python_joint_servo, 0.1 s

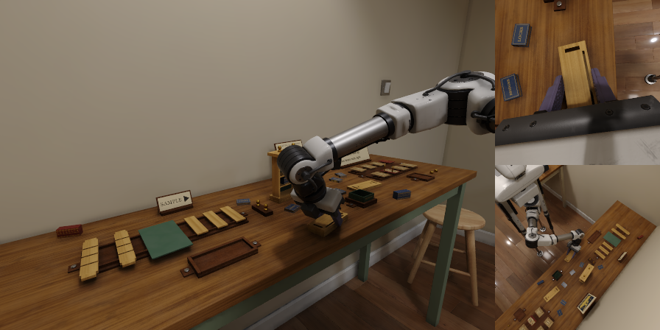R joints 44 108 -105 115 -100 104 148, 702 -59 842, 10 -63 -77, -99 -17 0, 45. Torso joints 552. Base. Camera 324 429 1142, 82 -52 -25, -55 -84 -4
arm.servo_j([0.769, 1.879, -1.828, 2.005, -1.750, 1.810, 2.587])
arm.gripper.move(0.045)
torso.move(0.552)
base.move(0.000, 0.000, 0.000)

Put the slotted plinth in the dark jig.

arm.servo_j([0.778, 1.903, -1.802, 2.016, -1.741, 1.810, 2.551])
arm.gripper.move(0.035)
